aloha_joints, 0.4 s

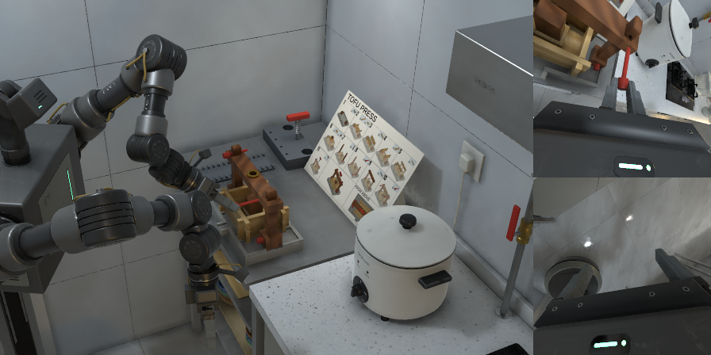R joints 126 17 -130 103 -73 17 150, 548 -266 137, 11 -31 -94, 23 -92 33, 110. L joints 133 2 -124 130 -71 -27 -102, 550 117 198, 79 5 -61, 44 -74 50, 16. Torso joints 649. Base. Camera 777 -1365 1316, -8 82 -56, 100 9 0
[2.326, 0.043, -2.166, 2.268, -1.235, -0.470, -1.787, 0.15, 2.196, 0.298, -2.277, 1.794, -1.273, 0.305, 2.626, 1.00, 0.649, 0.000, 0.000, 0.000]

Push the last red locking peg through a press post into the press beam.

[2.312, 0.064, -2.174, 2.256, -1.228, -0.484, -1.821, 0.07, 2.195, 0.297, -2.277, 1.792, -1.273, 0.306, 2.625, 1.00, 0.649, 0.000, 0.000, 0.000]
